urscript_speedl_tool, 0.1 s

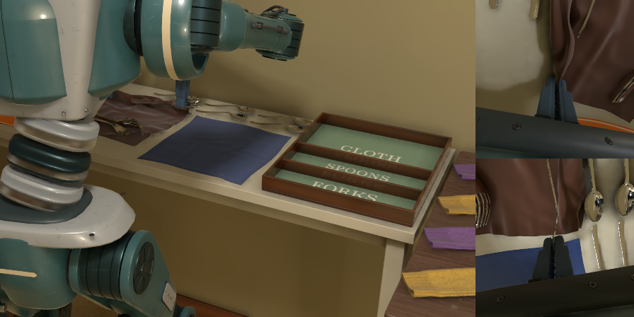R -124 667 1559, -7 100 3, 43 0 90, 4. L -313 695 1677, 0 100 0, -43 0 -90, 4. Base. Camera 719, 0 46 89, 100 -1 0

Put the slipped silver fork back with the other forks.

speedl(in_tool([0.000, 0.000, 0.000, 0.00, 0.00, 0.00]), a=5) # right
rq_move(245) # right
speedl(in_tool([-0.052, -0.009, 0.000, 0.00, 0.00, 0.00]), a=5) # left
rq_move(245) # left
set_base([0.000, 0.000, 0.00])
